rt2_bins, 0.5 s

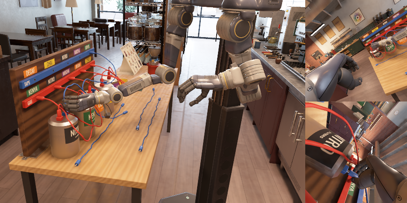R 671 -179 240, 85 -52 -9, 52 85 1, 11, tips 14 33 124, 20 60 126, 3 59 126, -13 53 122, -28 54 109. L 286 268 398, 37 -31 -88, -78 41 -47, 27, tips 15 -26 124, 21 -67 125, 4 -68 125, -13 -68 121, -27 -70 109. Base. Camera 743 1010 734, -37 -85 -37, -92 38 4

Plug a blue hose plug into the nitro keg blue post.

0 127 128 126 128 128 128 254 128 128 128 128 128 128 128 128 128 128 128 128 128 128 128 128 128 128 128 128 128 184 128 128 128 128 128 128 128 128 128 128 128 128 128 128 128 128 128 128
